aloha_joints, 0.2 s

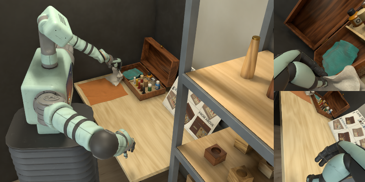R joints 89 70 -120 131 33 -22 60, 339 -154 141, 0 0 -100, 45 89 0, 30, tips 12 18 105, 18 61 105, 3 61 105. L joints -27 80 -8 88 16 -26 98, 309 676 78, 17 14 -98, -77 -60 -22, 0, tips 9 -31 105, 18 -41 105, 1 -43 106. Torso joints 299. Base. Camera 313 -1149 1218, 5 81 -59, 100 -6 0
[-0.469, 1.389, -0.132, 1.535, 0.279, -0.449, 1.707, 0.00, 0.009, -0.031, 0.105, 0.018, -0.041, 0.105, 0.001, -0.043, 0.106, 1.554, 1.230, -2.086, 2.284, 0.576, -0.393, 1.043, 0.37, 0.012, 0.018, 0.105, 0.018, 0.061, 0.105, 0.003, 0.061, 0.105, 0.299, 0.000, 0.000, 0.000]

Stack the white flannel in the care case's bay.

[-0.432, 1.389, -0.133, 1.550, 0.364, -0.567, 1.739, 0.00, 0.017, -0.062, 0.090, 0.015, -0.022, 0.095, 0.004, -0.033, 0.100, 1.565, 1.234, -2.090, 2.289, 0.582, -0.393, 1.042, 0.37, 0.012, 0.018, 0.105, 0.018, 0.061, 0.105, 0.003, 0.061, 0.105, 0.297, 0.000, 0.000, 0.000]
